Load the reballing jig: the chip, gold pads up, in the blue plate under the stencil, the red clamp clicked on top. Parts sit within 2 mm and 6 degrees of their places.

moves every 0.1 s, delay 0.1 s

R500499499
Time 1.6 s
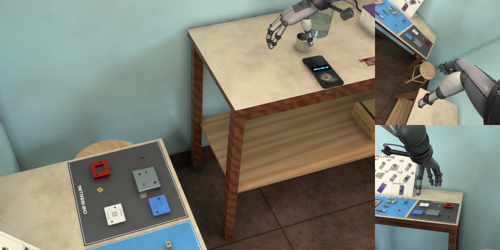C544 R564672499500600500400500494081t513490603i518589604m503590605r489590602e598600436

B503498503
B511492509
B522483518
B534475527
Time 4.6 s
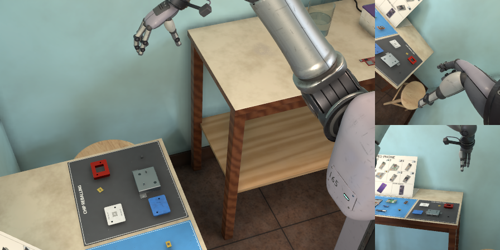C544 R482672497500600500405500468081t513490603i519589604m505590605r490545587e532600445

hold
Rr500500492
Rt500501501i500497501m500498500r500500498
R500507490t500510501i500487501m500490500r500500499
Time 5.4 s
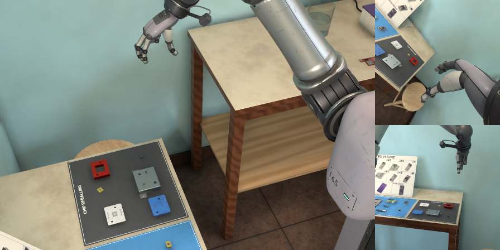C544 R482679489500600500405500468060t513503607i520574606m505576605r492534556e531599440

R499544448t500503498m500496500
R499544447t500501500i500497500m500496500e496502486
R500544448t500499500i500500499m500499500
R500543448t500506500i500498500m500497500
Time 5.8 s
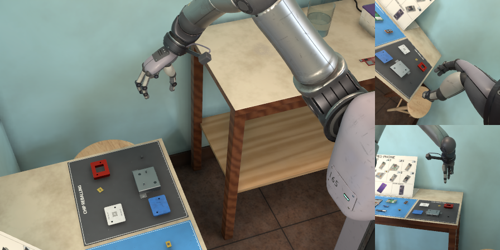C544 R481694472500600500405500468053t513505605i520571606m505570605r492534556e529600434

R500543448t501523497i499490499m500490498r500500498
R500543447500501500500t500502500i500499500m500501500r500499500
R500544447i500503500r500500501
R500544447r500500501
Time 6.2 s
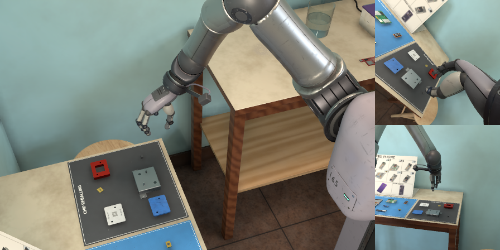C544 R481709454500600500405500468039t513515604i519567605m505567605r492533555e524604430

R499544448m500502500
R499547452e474537465
R500551459e473544466
R500551471
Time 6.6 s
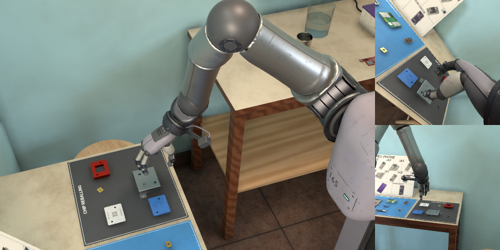C544 R481725437500600500405500468050t513508605i519571605m505570605r492534556e516616419

R501548484
R501535494
R501519499
R501506500
